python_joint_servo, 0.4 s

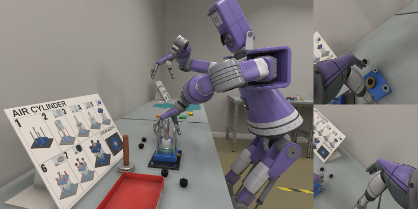R joints 124 37 -70 114 -110 101 -108, 496 -81 339, 0 0 -100, 100 0 0, 96, tips 15 -12 123, 21 106 124, 4 106 125, -13 107 122. L joints 110 47 -109 124 35 -64 84, 470 107 62, 0 0 -100, -98 18 0, 96, tips 15 13 123, 24 -104 125, 7 -106 125, -10 -40 66. Torso joints 435. Base. Camera 505 1025 350, 2 -99 -16, -100 -2 0
right.servo_j([2.166, 0.642, -1.223, 1.994, -1.918, 1.757, -1.892])
right.gripper.move(0.096)
right.move_thumb(0.015, -0.012, 0.123)
right.move_index(0.021, 0.106, 0.124)
right.move_middle(0.004, 0.106, 0.125)
right.move_ring(-0.013, 0.107, 0.122)
left.servo_j([1.920, 0.828, -1.900, 2.162, 0.613, -1.123, 1.458])
left.gripper.move(0.096)
left.move_thumb(0.015, 0.013, 0.123)
left.move_index(0.024, -0.104, 0.125)
left.move_middle(0.007, -0.106, 0.125)
left.move_ring(-0.010, -0.040, 0.066)
torso.move(0.435)
base.move(0.000, 0.000, 0.000)

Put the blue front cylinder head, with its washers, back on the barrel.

right.servo_j([2.160, 0.643, -1.226, 1.996, -1.922, 1.753, -1.891])
left.servo_j([1.822, 0.791, -1.934, 2.081, 0.495, -1.070, 1.503])
left.move_thumb(0.015, 0.012, 0.123)
left.move_index(0.024, -0.106, 0.125)
left.move_middle(0.007, -0.105, 0.125)
left.move_ring(-0.010, -0.040, 0.065)
torso.move(0.437)
